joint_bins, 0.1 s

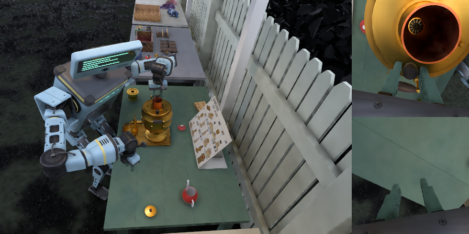R joints 122 47 -95 114 -91 86 -10, 469 -202 152, 0 0 -100, 97 -22 0, 34. L joints 124 60 -68 136 109 -106 -152, 347 242 288, 0 0 -100, -78 -63 0, 30. Torso joints 352. Base. Camera 942 -732 1155, -31 68 -67, 87 49 9

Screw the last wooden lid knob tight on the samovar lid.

128 128 128 128 128 128 128 79 128 128 127 128 128 128 138 88 128 128 128 128
